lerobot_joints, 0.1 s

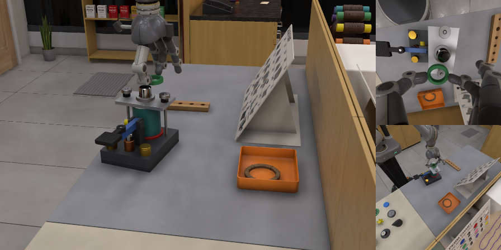R joints -35 28 -11 99 -7 60 -72, 564 256 220, 2 5 -100, 26 96 5, 43, tips 0 -35 158, 30 96 176, 0 31 160, -30 95 176. Torso joints 853. Base. Camera 812 -893 625, -12 90 -42, 99 13 -2
{"j1.pos": -34.6, "j2.pos": 28.5, "j3.pos": -11.2, "j4.pos": 98.9, "j5.pos": -6.7, "j6.pos": 60.0, "j7.pos": -71.8, "grip.pos": 28, "thumb_x.pos": 0.0, "thumb_y.pos": -35.4, "thumb_z.pos": 158.0, "index_x.pos": 30.3, "index_y.pos": 95.7, "index_z.pos": 176.0, "middle_x.pos": 0.0, "middle_y.pos": 30.8, "middle_z.pos": 159.9, "ring_x.pos": -30.3, "ring_y.pos": 95.5, "ring_z.pos": 176.1, "t1.pos": 853.0, "forward.pos": 0.0, "left.pos": 0.0, "turn_left.pos": 0.0}

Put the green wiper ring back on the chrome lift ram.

{"j1.pos": -37.4, "j2.pos": 27.3, "j3.pos": -11.3, "j4.pos": 100.9, "j5.pos": -6.6, "j6.pos": 59.3, "j7.pos": -69.1, "grip.pos": 19, "thumb_x.pos": 0.0, "thumb_y.pos": -29.5, "thumb_z.pos": 156.0, "index_x.pos": 30.3, "index_y.pos": 95.6, "index_z.pos": 176.1, "middle_x.pos": 0.0, "middle_y.pos": 21.8, "middle_z.pos": 156.8, "ring_x.pos": -30.3, "ring_y.pos": 95.4, "ring_z.pos": 176.1, "t1.pos": 853.2, "forward.pos": 0.2, "left.pos": 0.0, "turn_left.pos": 0.0}
